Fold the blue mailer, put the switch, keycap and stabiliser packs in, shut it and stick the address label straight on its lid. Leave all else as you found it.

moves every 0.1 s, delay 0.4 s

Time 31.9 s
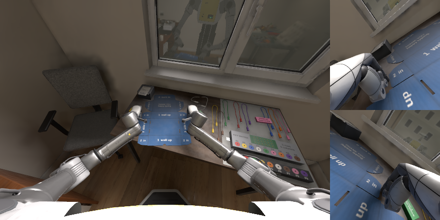C549 R547673390500595530500470595000t522548587i518552635m507547581r489543572e595631277 L454673389499595530501530405000t523452587i518448635m507453581r489456571e405630276 E500549

R497487499500494518500 L503486499500506481500
R495486499500493519500i500498499 L505486499501506481500i500503499
R492487499500493518500i500497499 L508487499501506482500i501505498
R488488499500492512500 L512488499500508488500i501506498
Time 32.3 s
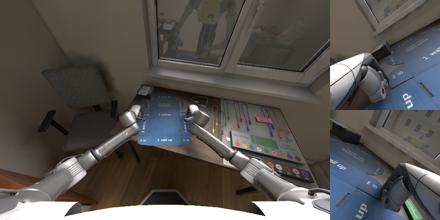C549 R546672389491595529500470596000t522548587i518553635m507547581r489543572e598631275 L455672388508595529501529404000t523452587i518447635m507453581r489456571e402629275 E500549

R484489499500491505500 L515489499500510495500
R481490500499488502500i501495498 L518491500500512498500
R480493500499486501500 L520493500499514499500i501505498
R479496500499485500500i501494498 L521496500499515500500
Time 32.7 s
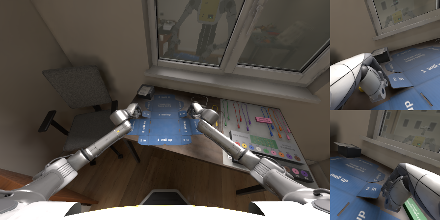C549 R545666390463589527499470595000t522548587i518555635m507547581r489543572e606627275 L455665389536589528501530405000t523452587i518447635m507453581r489456571e395626274 E500549

R478499499499485498500i501495498 L521499499499514502500i501504498
R477502498500486496500i501495498 L522502498500514504500i500502499
R477505497500487494500i501494498 L522504498500514506500i500501499
R477508497501487492500 L522507498501514508500
